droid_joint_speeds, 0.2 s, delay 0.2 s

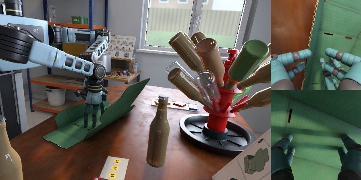R joints 87 15 -108 85 -92 71 152, 465 -25 764, 1 -1 -100, -15 99 -1, 109, tips 18 -61 131, 19 64 130, -19 63 130, -19 -62 131. L joints 93 31 -110 114 -105 74 84, 412 82 799, 16 4 -99, 99 -5 16, 24, tips 19 25 109, 19 -16 103, -19 -28 112, -19 25 109. Torso joints 619. Base. Camera 811 -697 1136, -23 93 -29, 96 26 7

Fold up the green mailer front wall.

[0.01, 0.01, 0.00, 0.04, -0.01, 0.00, 0.03, 0.06, 0.000, 0.000, 0.000, 0.000, 0.000, 0.000, 0.000, 0.000, 0.000, 0.000, 0.000, 0.000, 0.00, 0.00, 0.00, 0.03, -0.02, 0.00, 0.03, 0.61, 0.000, 0.000, 0.000, 0.000, 0.044, -0.002, 0.000, 0.000, 0.000, 0.000, 0.000, 0.000, 0.003, 0.000, 0.000, 0.00]
